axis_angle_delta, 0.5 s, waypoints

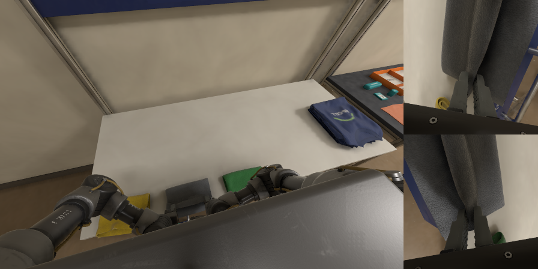R 259 -81 859, 71 -1 -70, 70 0 71, 11. L 261 81 859, 72 -1 -69, -69 1 -72, 10. Base. Head -14 54. Camera 120 -18 1603, 56 -14 -81, -25 -97 0

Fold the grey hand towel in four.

right position: -0.2 0.0 0.2; rotation: 0.57 -0.82 -0.05 0.6; gripper: 4.4
left position: -0.2 0.0 0.2; rotation: 0.51 0.76 0.40 0.1; gripper: 4.1
base: 0.0 0.0 0.0
head: -0.1 0.0
